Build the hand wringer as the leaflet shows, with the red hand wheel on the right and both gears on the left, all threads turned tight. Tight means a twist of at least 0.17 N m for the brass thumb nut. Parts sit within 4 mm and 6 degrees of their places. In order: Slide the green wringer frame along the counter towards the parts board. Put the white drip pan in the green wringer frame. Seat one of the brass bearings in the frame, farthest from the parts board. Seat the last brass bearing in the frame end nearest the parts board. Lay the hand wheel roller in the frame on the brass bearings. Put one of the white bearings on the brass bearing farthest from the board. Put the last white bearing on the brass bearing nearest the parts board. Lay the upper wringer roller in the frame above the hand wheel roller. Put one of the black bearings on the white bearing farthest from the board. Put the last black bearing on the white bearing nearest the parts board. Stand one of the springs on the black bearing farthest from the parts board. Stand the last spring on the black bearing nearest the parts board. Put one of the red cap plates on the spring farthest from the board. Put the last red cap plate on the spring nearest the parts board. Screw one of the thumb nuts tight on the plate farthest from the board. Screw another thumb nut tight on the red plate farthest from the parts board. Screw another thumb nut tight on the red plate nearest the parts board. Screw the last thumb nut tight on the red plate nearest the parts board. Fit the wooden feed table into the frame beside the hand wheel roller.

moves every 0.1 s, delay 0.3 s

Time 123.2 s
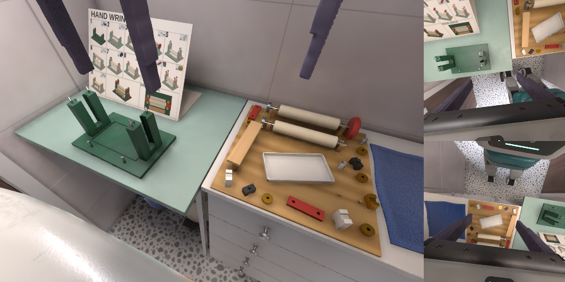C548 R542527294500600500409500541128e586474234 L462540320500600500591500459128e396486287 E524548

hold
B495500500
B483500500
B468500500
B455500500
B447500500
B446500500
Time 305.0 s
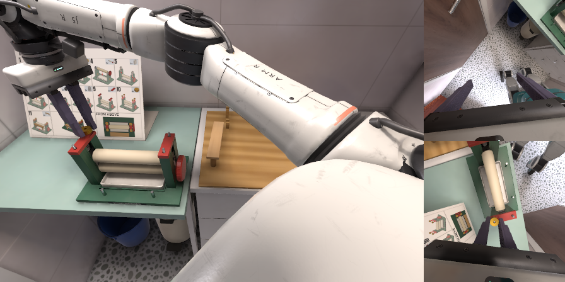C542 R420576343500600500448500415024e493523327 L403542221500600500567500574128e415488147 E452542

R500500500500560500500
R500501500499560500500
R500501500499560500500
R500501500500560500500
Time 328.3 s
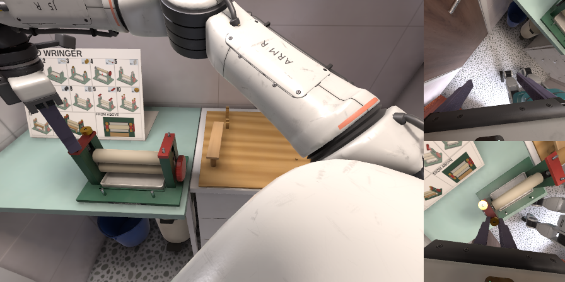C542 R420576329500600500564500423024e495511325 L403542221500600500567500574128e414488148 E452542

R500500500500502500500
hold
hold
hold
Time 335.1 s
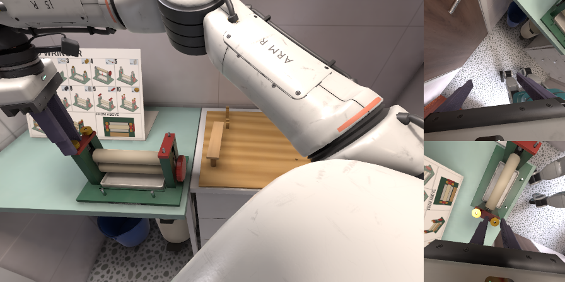C542 R420576329500600500528500404034e494509323 L403542221500600500567500574128e415488147 E452542

hold
hold
R500500500500476500500
R500499500500451500500
R500499501500442500500
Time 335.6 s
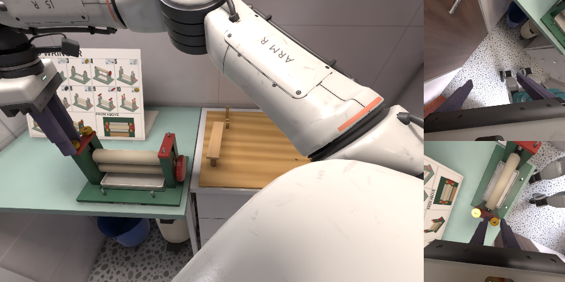C542 R420576329500600500528500404034e495509323 L403542221500600500567500574128e415488147 E452542

R500500501500441500500
R500500500500441500500
R500500500500441500500
R500500500500441500500
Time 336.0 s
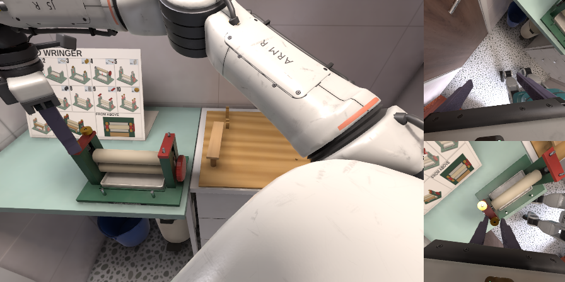C542 R420576329500600500576500435034e495511324 L403542221500600500567500574128e415488147 E452542

R500500500500442500500
R500500500500442501500
R500500499500441501500
R500500500500441500500
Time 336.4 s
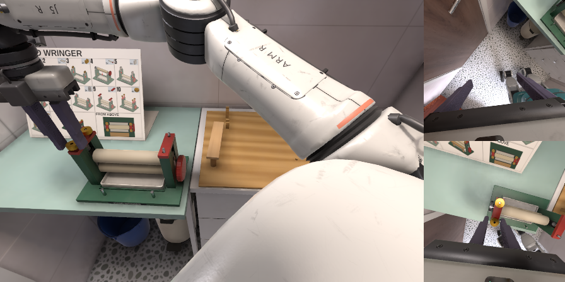C542 R420576329501600500598500517034e494513325 L403542221500600500567500574128e415488147 E452542

R500500500500441500500
R500500500500441500500
R500500500500442500500
R500500500500442500500
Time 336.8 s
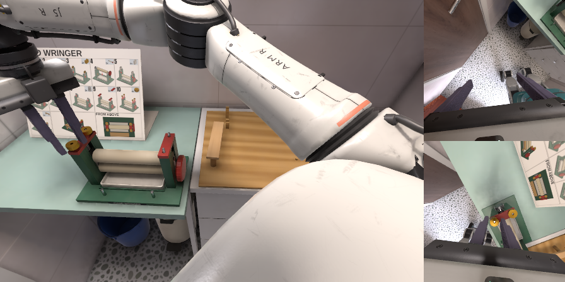C542 R420576329500600500549500587034e494515326 L403542221500600500567500574128e415488147 E452542

R500501500500441500500e500500500
R500500500500441500500
R500499500500441500500
R500500500500442500500
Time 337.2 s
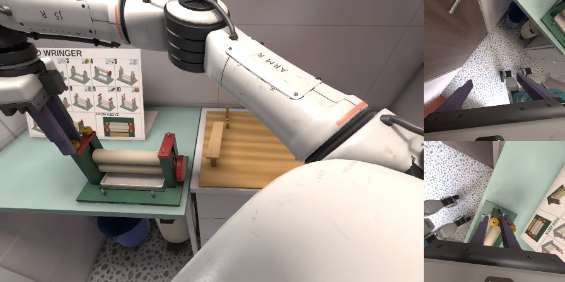C542 R420576329500600500464500593034e494517327 L403542221500600500567500574128e415488147 E452542

R500500500500442500500
R500500500500441500500
R500500500500441500500
R500501500500441500500
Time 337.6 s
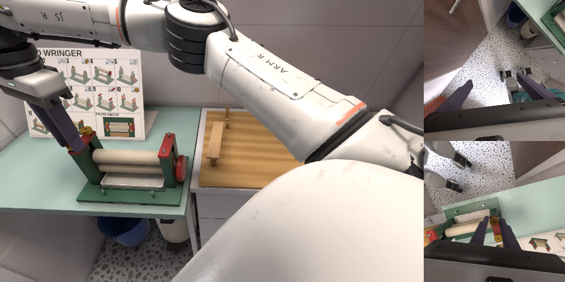C542 R420576329500600500405500532034e494518327 L403542221500600500567500574128e415488147 E452542

R500501500500441500500
R500500500500442500500
R500500500500446500477
R500500500500466500500
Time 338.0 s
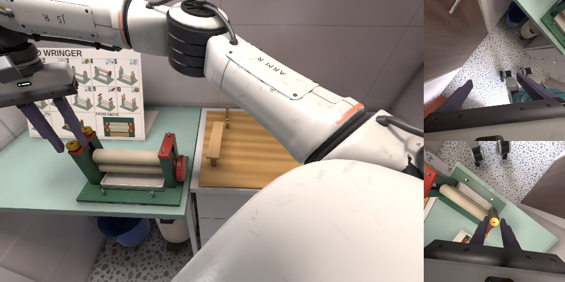C542 R420576329500600500416500446034e494520327 L403542221500600500567500574128e415488147 E452542

R500500500501488500500
R500500500501498500500
hold
hold
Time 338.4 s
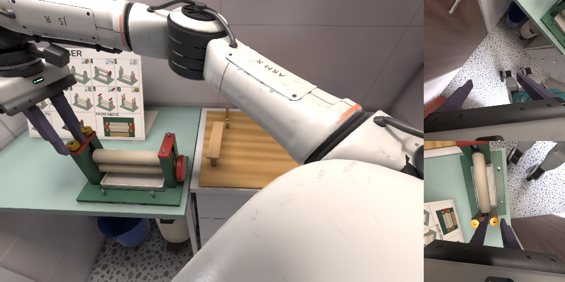C542 R420576329500600500473499404034e494521328 L403542221500600500567500574128e415488147 E452542

hold
hold
R500500500500525500500
R500500500499549500500
R500500500499558500500
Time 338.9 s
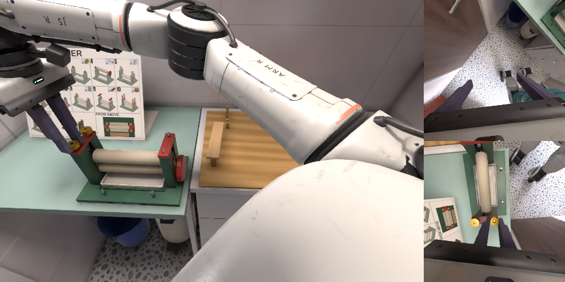C542 R420576329500600500474500403022e494521328 L403542221500600500567500574128e415488147 E452542

R500500500500558500500e500493498
R500500500500558500500
R500500499500559500500
R500500499500559500500
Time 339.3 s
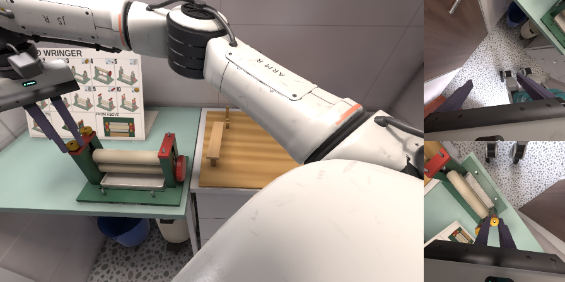C542 R420576329500600500419500442022e494520327 L403542221500600500567500574128e415488147 E452542

R499500499500559500500
R499500499500559500500
R499500500500558501500
R499500500500558501500
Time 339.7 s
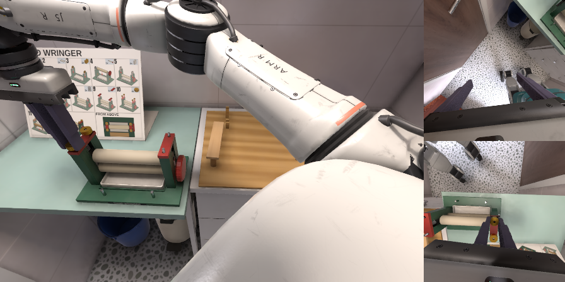C542 R420576329500600500403500526022e494518327 L403542221500600500567500574128e414488147 E452542

R499500500500559500500
R498500500500559500500
R498500500500559501500
R498500500500559501500
